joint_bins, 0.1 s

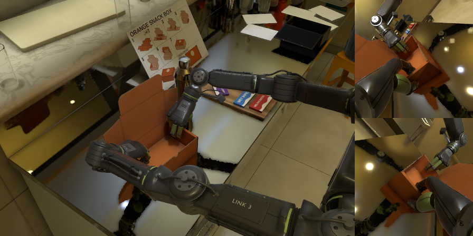R joints 69 18 -63 44 100 -71 -83, 617 -91 42, 16 8 -98, -8 99 7, 3, tips 18 37 124, 23 57 124, 5 54 123, -10 44 55, -22 42 52. L joints 78 8 -75 9 121 -82 -106, 634 123 54, 12 -15 -98, 14 98 -14, 12, tips 16 -41 122, 24 -68 126, 6 -68 124, -11 -43 56, -22 -42 51. Torso joints 388. Base. Camera 115 620 911, 43 -60 -67, -82 -58 -1

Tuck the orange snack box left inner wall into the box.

128 129 128 132 127 129 131 1 128 128 128 128 128 128 128 128 128 128 128 128 128 128 128 123 153 127 181 126 145 153 1 128 128 128 128 128 128 128 128 128 128 128 128 128 128 128 128 128 128 128
